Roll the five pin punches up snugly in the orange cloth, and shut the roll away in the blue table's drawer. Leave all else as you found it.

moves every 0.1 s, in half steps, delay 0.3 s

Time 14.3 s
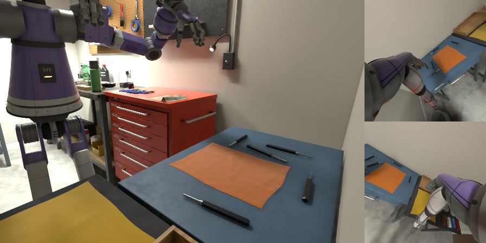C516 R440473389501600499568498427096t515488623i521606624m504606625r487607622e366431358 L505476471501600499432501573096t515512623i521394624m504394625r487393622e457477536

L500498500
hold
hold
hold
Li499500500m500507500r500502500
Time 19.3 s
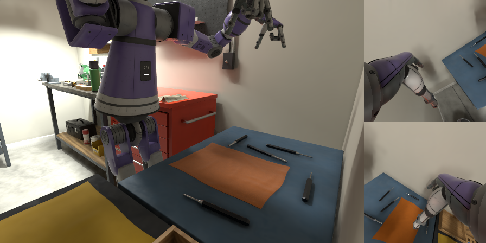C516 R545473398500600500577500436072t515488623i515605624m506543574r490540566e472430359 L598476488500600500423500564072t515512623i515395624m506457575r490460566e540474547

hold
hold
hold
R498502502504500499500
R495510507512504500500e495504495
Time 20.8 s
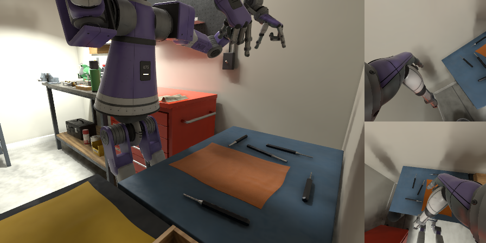C516 R538481415505574567554555436072t515488623i515605624m506543574r490540566e465436351 L597476488500600500423500564072t515512623i515395624m506457575r490460566e541474547

R507448496625584550500e436540468
R519448465635592560500e430544470
R529454431636594566500e427542474
R530474398637594570500e426542479
R524502370642596573500e423542483
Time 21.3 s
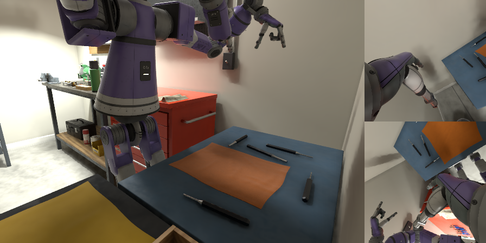C516 R539469422554495584500600506072t515488623i515605624m506543574r490540566e451445343 L597476488500600500423500564072t515512623i515395624m506457575r490460566e541474547

R513532348642598573500
R493560340639598569500
R471590343634596564500
R447614352631598561500
R424628369622596554500e428526507
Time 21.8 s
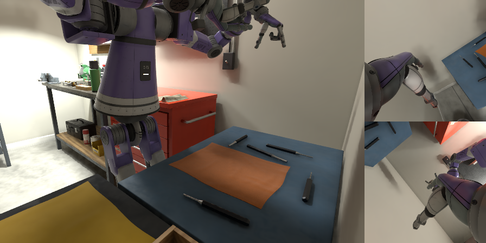C516 R547468388600496492509521597072t515488623i515605624m506543574r490540566e432454338 L597476488500600500423500564072t515512623i515395624m506457575r490460566e541474547

R404632393608594549500e433518510
R391628416597592545500e439514513
R382620443587588543500e446510513
R384604463571580538500
R389590478559572537500
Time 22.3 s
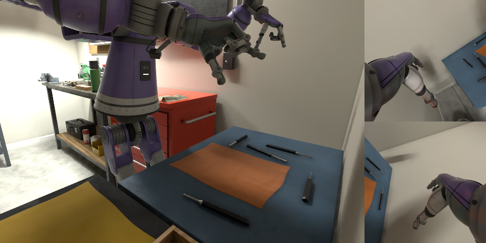C516 R527502353554574459584459536072t515488623i515605624m506543574r490540566e413461339 L597476488500600500423500564072t515512623i515395624m506457575r490460566e541474547

R402572492547560531500
R420552498536548525500
R437538501526538519500
R460524504515524513500
R480512502508512507500
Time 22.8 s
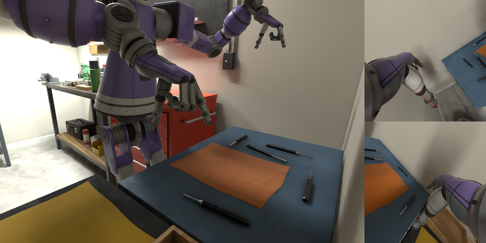C516 R498526347509599490591488460072t515488623i515605624m506543574r490540566e401463342 L597476488500600500423500564072t515512623i515395624m506457575r490460566e541474547

R494504501503504504500
hold
hold
hold
R505506497500508500500t500503501i500491502 L494516491t500497501i500509502
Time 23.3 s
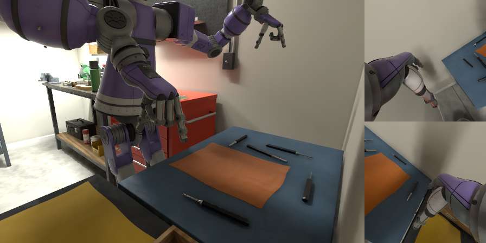C516 R490531348500600500583500445072t515488623i515605624m506543574r490540566e397464344 L597476488500600500423500564072t515512623i515395624m506457575r490460566e541474547

R513512495500518500500t500508502i500486502 L486534480t500491502i500514502
R521520492500530500500t500511501i500484497 L477558466t500489501i500516497
R528526488498538500500t500512500i500488492 L468574456t500489500i500512492
R532532487498546500500t500509498i500489485e576518482 L460590447500502500500t500491497i500511485
R536532486500552498500t500509493i501489486e585520484 L458596443t500491493i501511486
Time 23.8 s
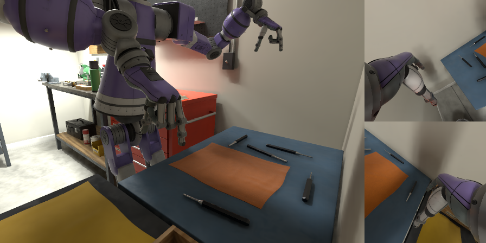C516 R491532348500600500579500438061t515493625i515594626m506543574r490540566e400464343 L595480485500600500423500564060t515506625i515406626m506457575r490460566e540476547

R536534486500554498500t500512486i500497493 L457598441t500488485i500503493
R536536486500554500500t501511484i501497496 L457600441t501489485i501503497
R538534484498552500500t500509490i500502500 L457596441498502500500t500492491i500499499
R536536486498552500500t499504502i501493497m500500499r500500499 L457600441t499496503i501507497m500500498r500500499
R536536486500554500500t499500499i500498499m501500500r500500501 L457600441t500501500i500500499m500500499r500501500
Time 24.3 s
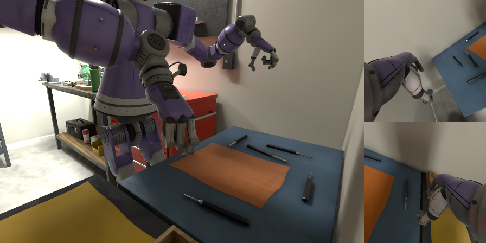C516 R500541344501600500545500411034t516512615i516578609m506543574r490540566e419470339 L585504471500600501423500564033t516488614i516422609m506457575r490460566e535488546

R536534486500554500500t500503497i500497499r500500499e579528516 L457598441t500497498i501504499r500500499
R536536484500552500500t501513493i501491497m500500498r500500498e578526521 L457598441498502500500t501488494i502510497m500500498r500500498
R536534484498552500500t501498499i500501501m499500500r500500501 L459600441t500500497i500499500m500500501r500499500
R536534484498552500500t500497500r500500501 L459600441t501498498i500501500m500500501
R536534486500552500500t500494501i499506502 L457598441500502500500t500505500i499493502r500500502
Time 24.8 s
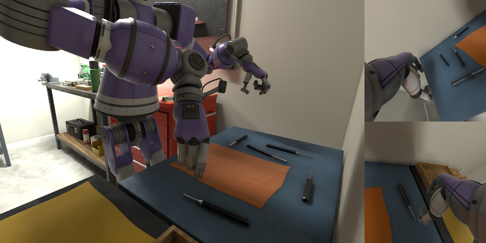C516 R509550340500600500498500400025t516519607i517574607m507543574r490540566e439479341 L574530456500600501424500565025t516482609i517426607m506457573r490460565e533497542

R532532487500548500500 L460586447i499497501
R526526488500540500500 L466576456
R519520492498530500500 L475558466
R513514495498520500500 L483538477
L492518489
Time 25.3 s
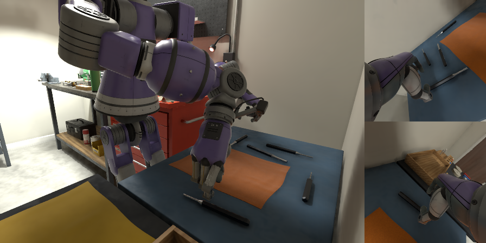C516 R518558337500600500455500411026t516519607i516575608m506543574r490540566e457487349 L564554441500600500425499566024t516481606i516425607m506457574r490460566e527514531

hold
R500500498500500498500
hold
R500500500
L498500498t500498500i500503500
